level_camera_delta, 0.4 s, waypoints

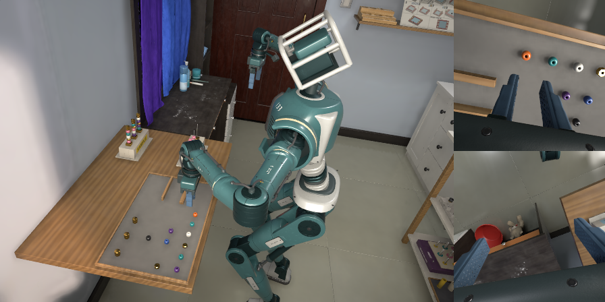R 187 583 1435, 0 100 -1, -34 0 -94, 110. L -48 790 831, 1 100 0, -16 0 -99, 28. Base. Camera 883, 6 57 82, 100 -10 0

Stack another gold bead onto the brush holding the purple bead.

R500500500500500500500 L496544374500500500500
